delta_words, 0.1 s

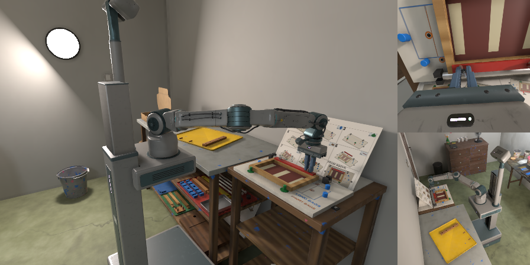R 502 457 924, 0 100 0, -50 0 86, 12. Base. Camera 522, 0 29 96, 100 1 0

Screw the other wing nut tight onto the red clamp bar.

R right 0 open 35 B500500500
